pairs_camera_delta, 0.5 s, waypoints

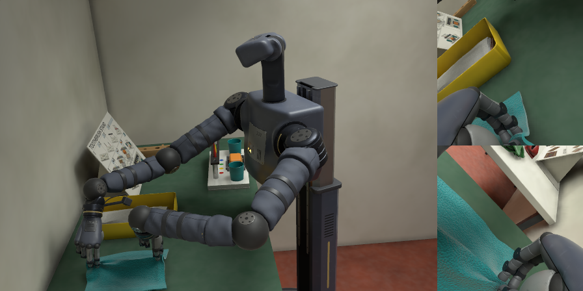R -380 358 1450, -8 93 37, 7 37 -93, 0, tips 17 41 123, 23 58 125, 6 55 124, -10 43 56, -22 41 51. L -188 341 1455, 7 93 37, 7 36 -93, 0, tips 15 -42 122, 23 -57 125, 6 -57 125, -10 -43 56, -22 -42 51. Base. Camera 906, -7 -92 -38

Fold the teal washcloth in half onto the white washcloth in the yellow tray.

R: position x=-2 y=-18 z=-8 rotation rx=+0.5 ry=+0.3 rz=+0.4 grip=-1 thumb thumb_x=+1 thumb_y=+17 thumb_z=-7 index index_x=-2 index_y=-11 index_z=-4 middle middle_x=+0 middle_y=-8 middle_z=-3 ring ring_x=+0 ring_y=+0 ring_z=+0 little little_x=+1 little_y=-1 little_z=+1 | L: position x=-2 y=-18 z=-7 rotation rx=+0.7 ry=+0.0 rz=-0.1 thumb thumb_x=+2 thumb_y=-14 thumb_z=-6 index index_x=-2 index_y=+10 index_z=-4 middle middle_x=+0 middle_y=+9 middle_z=-4 ring ring_x=+0 ring_y=+0 ring_z=+0 little little_x=+1 little_y=+1 little_z=+1 | base forward=+0 left=+0 turn_left=+0.0
